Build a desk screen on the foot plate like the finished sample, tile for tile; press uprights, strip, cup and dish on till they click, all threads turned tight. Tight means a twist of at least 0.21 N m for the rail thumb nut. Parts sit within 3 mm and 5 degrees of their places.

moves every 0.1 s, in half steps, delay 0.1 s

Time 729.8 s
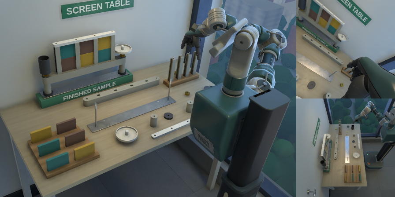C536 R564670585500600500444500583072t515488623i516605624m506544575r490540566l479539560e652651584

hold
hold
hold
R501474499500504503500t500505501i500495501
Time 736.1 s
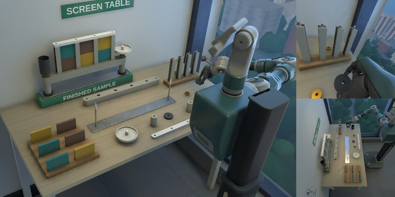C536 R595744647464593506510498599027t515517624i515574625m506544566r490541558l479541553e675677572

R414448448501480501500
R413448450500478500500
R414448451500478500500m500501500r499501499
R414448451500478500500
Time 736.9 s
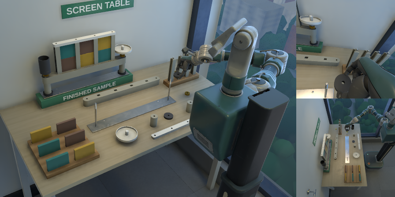C536 R559723627464593495479498598028t515517624i515574625m506545563r490542556l478541551e662674582

R469514480499488501500
R487518491
hold
hold
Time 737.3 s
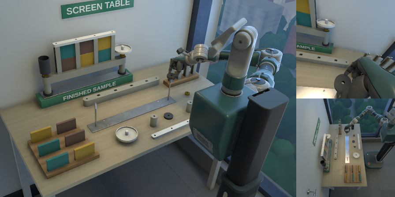C536 R552724622464593491470498595028t515517624i515574625m506545563r490542556l478541551e657674584

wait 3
R501498496
hold
hold
R498498496
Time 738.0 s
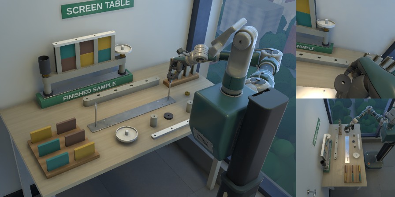C536 R552724622464593491470498596028t515517624i515574625m506545563r490542556l478541551e657674584

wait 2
R500502497
R498508496501500501500
R498512496
R500512497
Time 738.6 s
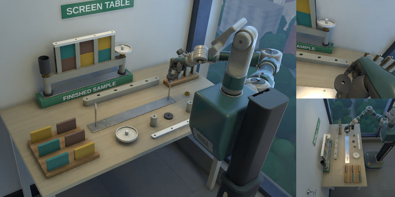C536 R552725622463593491471497596028t515517624i515574625m506545563r490542556l478541551e657675584

R500510497
R500510497
R500510497
R500510497e496496502
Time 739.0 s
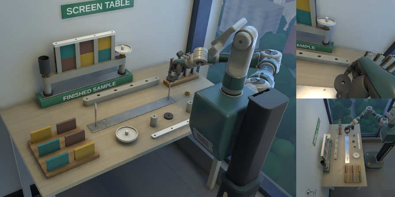C536 R552727622463593491470497595028t515517624i515574625m506545563r490542556l478541551e657676584

R500512497
R499510499
R500512497
R500510497
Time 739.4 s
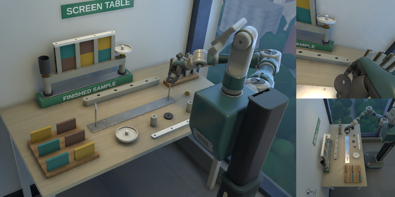C536 R552730622463593491470497595028t515517624i515574625m506545563r490542556l478541551e657675584

R500510497
R500510497
R498510496
R498510496
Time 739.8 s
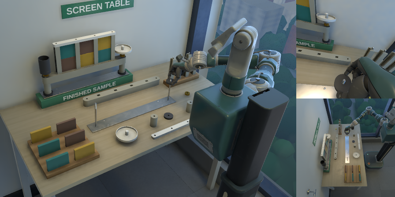C536 R552732622463593491470497595028t515517624i515574625m506545563r490542556l478541551e657676584

R500510497
R500510497
R500510497
R500506497
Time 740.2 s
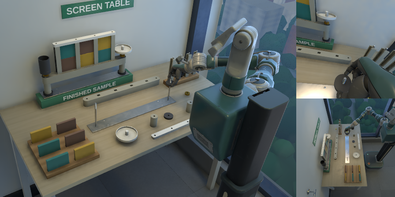C536 R552735622463593491470497595028t515517624i515574625m506545563r490542556l478541551e657677584

R500502497
hold
hold
R500522497
R500550497
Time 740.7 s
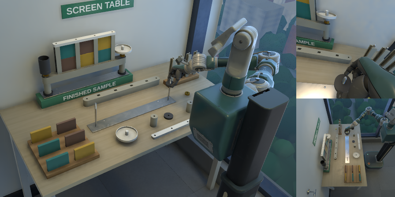C536 R552736622463593491470497595028t515517624i515574625m506545563r490542556l478541551e656678584

R500574497
R500582497
R500580497
R500572497
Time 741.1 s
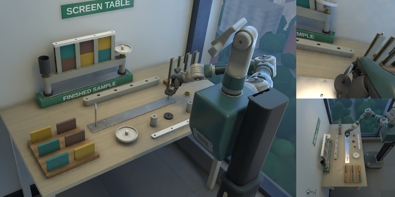C536 R552749622464593491470497595028t515517624i515574625m506545563r490542556l478541551e654683585

R500554497
R500534497
R500514497
hold
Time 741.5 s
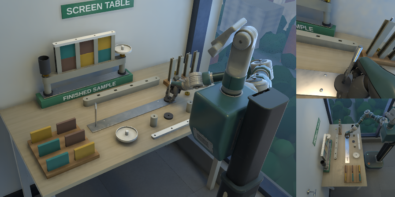C536 R552762622464593491470497595028t515517624i515574625m506545563r490542556l478541551e652689584

hold
Rt501508499i501491499
R500496497t499500500i500499500
Rt500499500i500501500
R499494499t500498500i500501500
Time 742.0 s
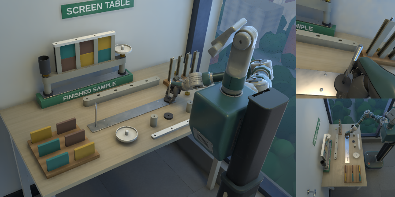C536 R552762622464593491470497595030t515516624i515576626m506545563r490542556l478541551e652689584

R500488497t500498500i500502500
R500478497t500500499i500499500
R500456497500498500500t500499500i500502500m500499502r500499502l500499502e509470502
R499428499500494500500t500501500m500499506r500499504e516460501
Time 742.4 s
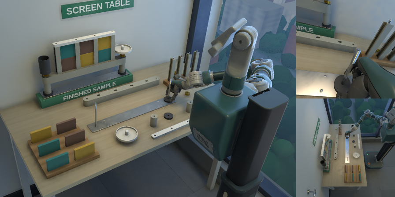C536 R552760622464593491471497596032t515514624i515577626m506545563r490542556l478541551e653688584

R501406499500492500500r500499503l501498505e521456498
R505394491501492499500m500500506r500499506l501499503e528454493
R515390487501492499500m500500506
R526394478500490497500r500500504l500500502
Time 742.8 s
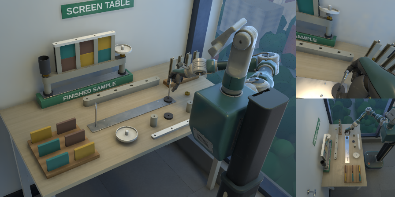C536 R553739621464593490465497594031t515515624i515578626m506544570r490540562l479539556e657679584

R540402469500490497500r500500502
R551410460500490497500r500500502l500500502
R560422452500490497500l500500502
R569440446500488497500
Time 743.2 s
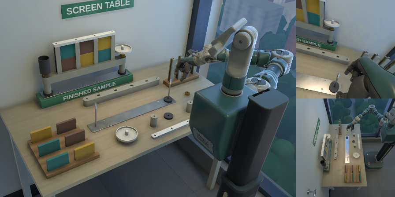C536 R562719614467593488459497591031t515515624i515579626m506544574r490540565l478539558e667672578

R574474443500486497500
R571512446500486497500l501500501
R549558461498486496500
R527590479498488496500
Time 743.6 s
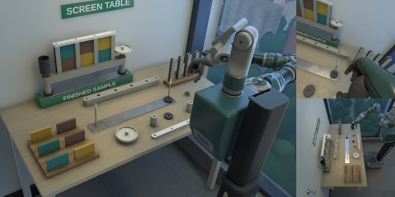C536 R577716603470594485451498587031t515515624i515579626m506544574r490540566l479539559e682671566

R508606491499490499500
R503602497500492500500
R500582497500492500500
R498556496
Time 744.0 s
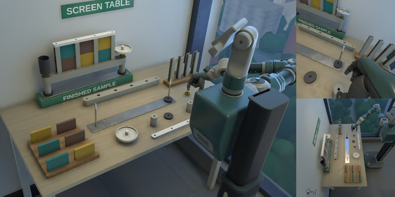C536 R579738602472594482444499583031t515515624i515579626m506544574r490540566l479539559e683673564

R498528496501498499500
R500508497
hold
hold
R499514499
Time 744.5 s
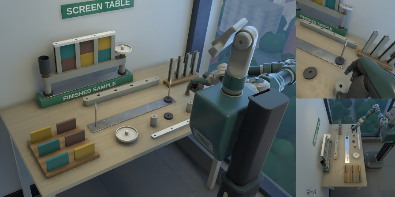C536 R579743602473595482443499582031t515515624i515579626m506544574r490540566l479539559e681674566

R499532499
R500542497
R500542497t500503500i500496500
R500532497t500505500i500494500
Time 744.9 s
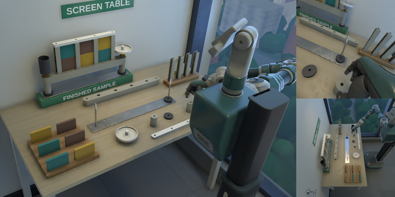C536 R579749602473595482443499582031t515515624i515579626m506544574r490540566l479539559e680676567

R498518496e492498509
R500508497500500500500t500504500i500494500
Rt500504500i500494500
R500504497i500494500
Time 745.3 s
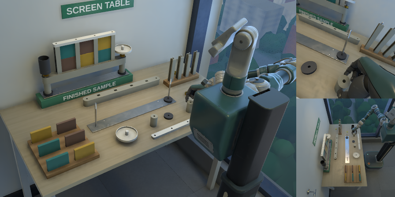C536 R579753602473595482443499582024t515520624i515573626m506544574r490540566l479539559e679676569

R500504497t500504500i500493499
Rt500502500i500495499
Rt501509498i501490497m500500498r500500498l500500499
Rt501516497i502485496m500500497r500500497l500500497
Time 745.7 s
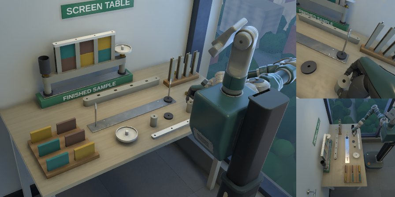C536 R579754602473595482443499582020t515521625i515568626m506544574r490540566l479539559e679676569

Rt501518496i502484495m500500497
R500494497t501518496i502483496m500500497r500500497l501501497
R499472499i503483495m500500497r500500497l501501498
R494446500i503483495m500500497l501501498
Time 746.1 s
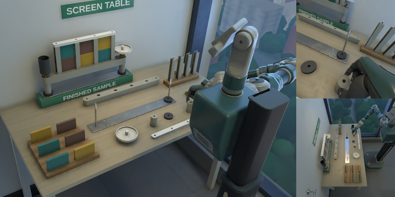C536 R579754602473595482443500582017t515523624i515566625m506544570r490540563l479540556e679676569

R479420511m500500497r500500497l500500498
R461406521
R446408535m500500497r500501497l500500498
R437416542
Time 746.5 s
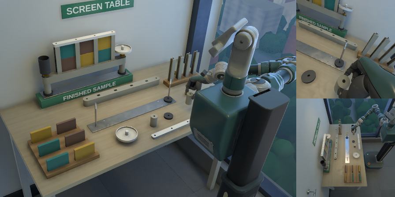C536 R576739605473595482443499582018t515522624i516566625m506544567r490540560l479540554e679674569

R431420545t501518495m500500497r500501498l500501498
R430420547
R431420545503500500500
R437428542m500501499r500501499l500501499e439476537
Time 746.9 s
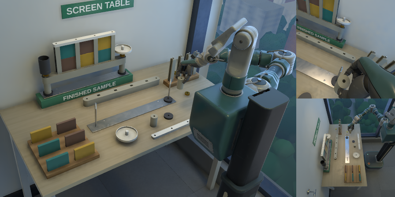C536 R562722615473594481443500582017t515523624i515566625m506544564r490541557l478541552e667671578

R453464530
R471498517
R489512506r499502499
hold
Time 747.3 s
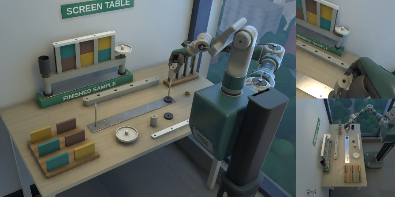C536 R551714622473595482442499582018t515523624i515566625m506545563r490542556l478542551e657668584

hold
R498498496
hold
hold
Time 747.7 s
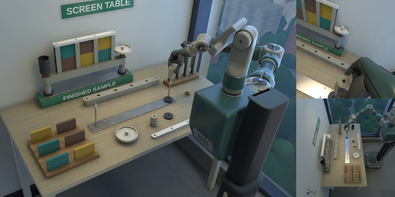C536 R551715622473595482443499582018t515523624i515566625m506545563r490543556l478542551e657669584

hold
R498498496
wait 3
R500502497
R500506497501500501500
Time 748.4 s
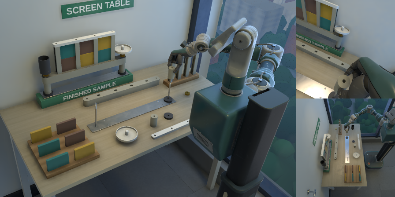C536 R551715622473595482443499582018t515523624i515566625m506545563r490543556l478542551e657669584

R501508496
R501508496
R500510497
R500512497
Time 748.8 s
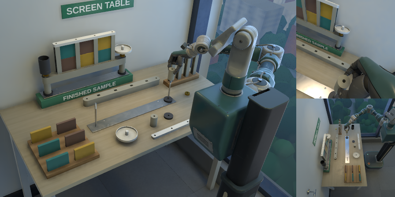C536 R551716622473595483443498582018t515523624i515566625m506545563r490543556l478542551e657669584

R500510497
R500510497
R500510497
R498510496
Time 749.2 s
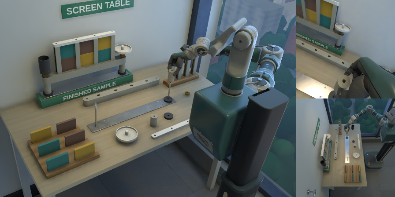C536 R551719622473595483443498582018t515523624i515566625m506545563r490543556l478542551e657670584

R498510496
R498510496
R500510497
R500510497
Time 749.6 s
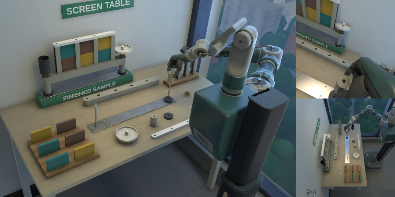C536 R551722622473595483443498582018t515523624i515566625m506545563r490543556l478542551e657671584

R500510497
R500510497
R499508499
R499506499
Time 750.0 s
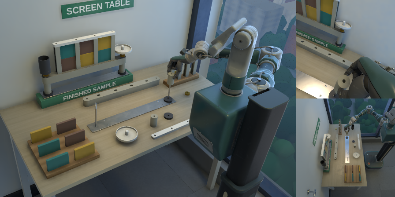C536 R551724622473595483443498582018t515523624i515566625m506545563r490543556l478542551e657672584

R499504499
R498502496
hold
R500498494
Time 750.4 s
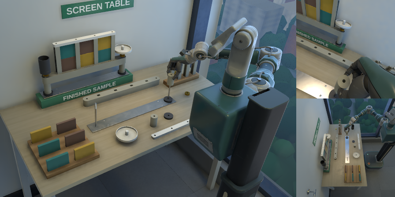C536 R551725622473595483443498582018t515523624i515566625m506545563r490543556l478542551e657672585

R501498496
R503500497
R501502499
R499504499
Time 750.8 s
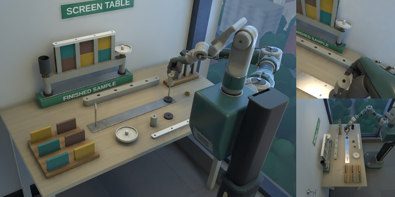C536 R551725622473595483443498582018t515523624i515566625m506545563r490543556l478542551e657672584

R497504497
hold
hold
hold
R500520497
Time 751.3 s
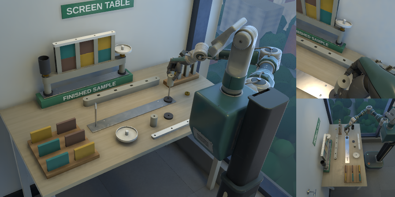C536 R551726622473595483443498582018t515523624i515566625m506545563r490543556l478542551e657673584

R500544497
R500568497499500501500
R500576497e492518503
R500574497
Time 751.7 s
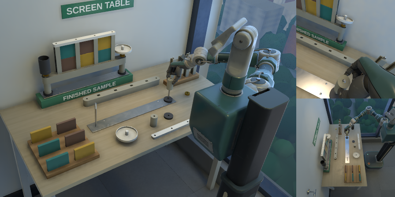C536 R551735622472595483443498582018t515523624i515566625m506545563r490543556l478542551e656675585

R500562497
R501548496
R500530497
R500512497
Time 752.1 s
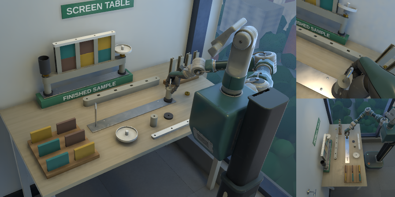C536 R551748622472594482443498582018t515523624i515566625m506545563r490543556l478542551e654679585

hold
hold
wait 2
Rt500514497i502488497
Rt500505499i501496499
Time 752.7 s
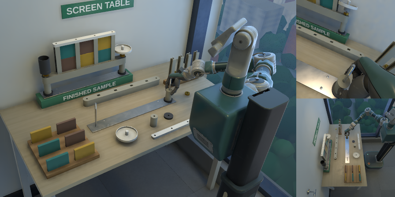C536 R551750623472594482443498582018t515523624i515566625m506545563r490543556l478542551e654680585

R500498497t500499500i500501500
R497494497t500498500
R497482497t500498500i500501500
R498464496t500500499i500499500
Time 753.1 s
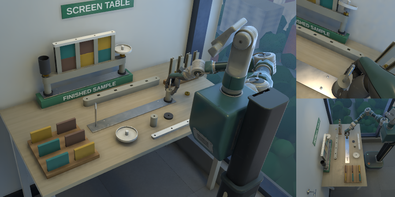C536 R551750623472594482443498582021t515521624i515568626m506545563r490543556l478542551e654680585

R500434497500496503500t500497500i500503500
R498410493499492501500t500492500i500511500m500499505r500499502l500499501
R499406472499486501500t500486501i500516500m500498507r500498506l501498505
R496420448499482501500t500489501i500514500m500499508r500498504l500498503
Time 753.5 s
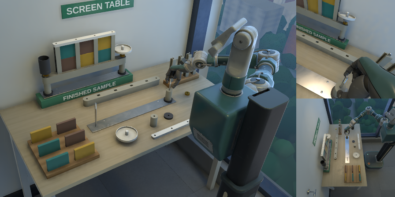C536 R551735621472594481440498580029t515516624i515575626m506544565r490542557l478542551e656676585

R497470424499480501500t500494500m500500506r500499507l501498505
R498524408499480501500t500499500m500500504r500499505l501499504
R497560405499482501500m500500503r500499505
R496570407499486501500r500500502e503518497
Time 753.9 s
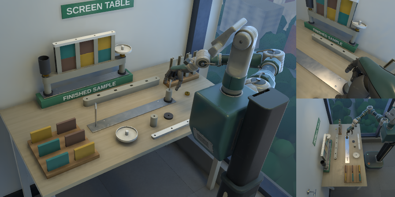C536 R551731608474594477430498572042t515508624i515586626m506543572r490541564l478539557e660674583

R496574412497488500500l500500502
R497572421497488500500
R498564446499490501500
R499550472499492501500
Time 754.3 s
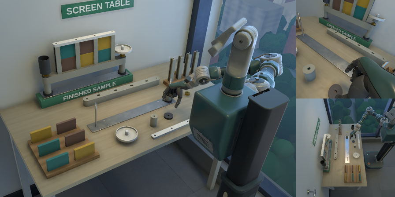C536 R550748589476593473423499564042t515508625i515586626m506543574r490540566l478539560e660679582

R500528489
hold
hold
hold
hold
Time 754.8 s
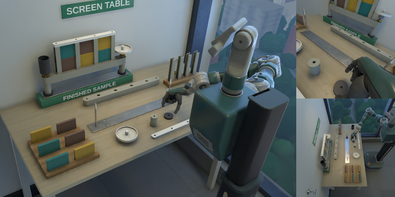C536 R550753587476593472421498562042t515508625i515586626m506543574r490540566l478539560e659682583

hold
R500500500
hold
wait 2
R500516497
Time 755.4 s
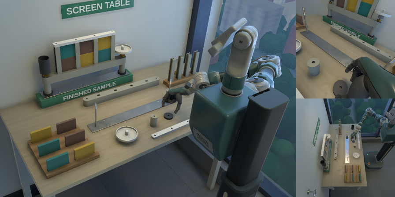C536 R550753587476593472422498562042t515508625i515586626m506543574r490540566l478539560e659682583

R500532500
R500542500
R500542497t500501500i500498500
R500532497t500504500i500496500
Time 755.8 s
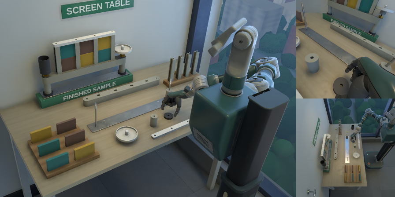C536 R550760588476593472421499562042t515508625i515586626m506543574r490540566l478539560e658685583

R500518497503500500500
R500510497i500496500
Rt500503500i500496500
R500502497t500503500i500495500
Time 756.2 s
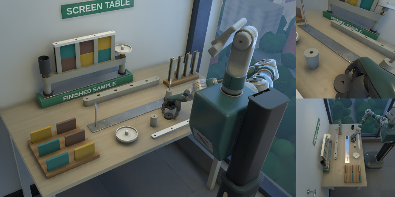C536 R550764588476593473421498562036t515511625i516581626m506543574r490540566l478539560e657687583

R500502497t500503500i500495500
Rt500504500i500495500
Ri500495500
Rt499504500i499494500
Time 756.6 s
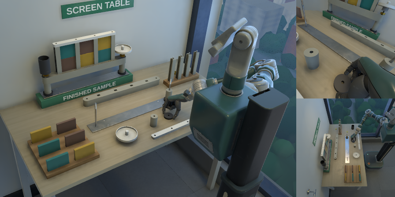C536 R550764587476593473421498562031t516513625i516575626m506543574r490540566l478539560e657687583

R499502499t499505500i499494500
R499498499t499503499i500497499
R498478496500502500500t500510499i501492498m500500499r500500499l500500498
R494454495t501515498i502487497m500500497r500500497l501500497
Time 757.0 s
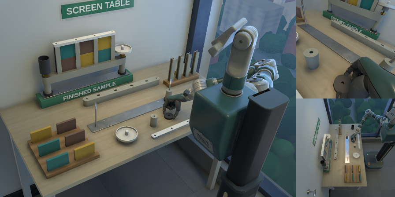C536 R550764588476593473421498562029t515514625i515572626m506543574r490540566l478539560e656687583

R471434487500506500500t501516498i502485497
R445428480500508500500t501516497i502485496m500500497r500500497l501501497e465482520
R422438472500508500500m500500497r500500497e437498527
R408454470501508499500m500500497l501501498e421506530
